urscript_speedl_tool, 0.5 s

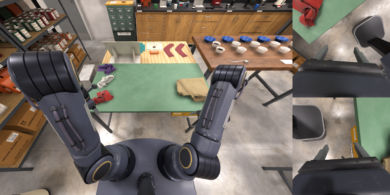R 360 734 295, -42 88 22, 5 -22 97, 85. L -362 591 322, 0 100 0, 78 0 -62, 85. Base. Head 0 55. Camera 1593, 0 82 57, 100 0 0

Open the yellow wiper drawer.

speedl(in_tool([-0.038, -0.002, 0.100, -0.63, 0.07, -0.29]), a=5) # right
rq_move(58) # right
speedl(in_tool([0.001, 0.000, 0.000, 0.00, 0.00, 0.00]), a=5) # left
rq_move(57) # left
set_base([0.000, 0.000, 0.000])
set_head([0.00, 0.00])
